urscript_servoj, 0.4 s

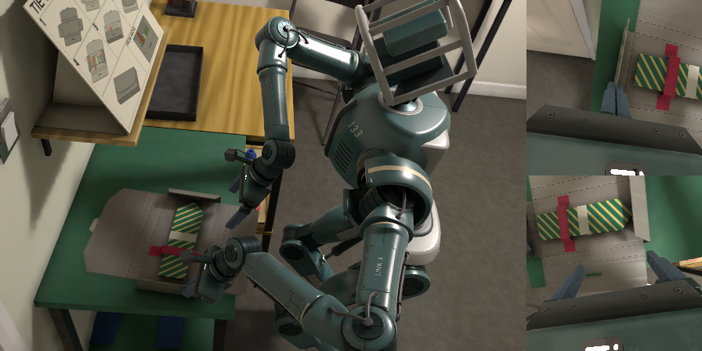R joints 115 -10 -110 103 -97 69 110, 374 121 77, 44 4 -90, 9 -100 -1, 109. L joints 105 83 -121 127 -125 54 55, 438 346 28, 53 -1 -85, -1 -100 0, 1. Torso joints 302. Base. Camera 311 911 989, 0 -71 -71, -99 -10 10
servoj([2.0001, -0.1822, -1.9223, 1.7896, -1.6939, 1.1972, 1.9265]) # right
rq_move(2) # right
servoj([1.8256, 1.4518, -2.1102, 2.2110, -2.1861, 0.9492, 0.9569]) # left
rq_move(253) # left
set_torso([0.302])
set_base([0.000, 0.000, 0.0000])

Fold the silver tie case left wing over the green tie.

servoj([2.0061, -0.1895, -1.9194, 1.8121, -1.6915, 1.2117, 1.9570]) # right
servoj([1.8230, 1.3998, -2.0963, 2.0695, -1.9972, 0.8234, 0.6291]) # left
rq_move(255) # left
set_base([0.000, 0.000, -0.0002])
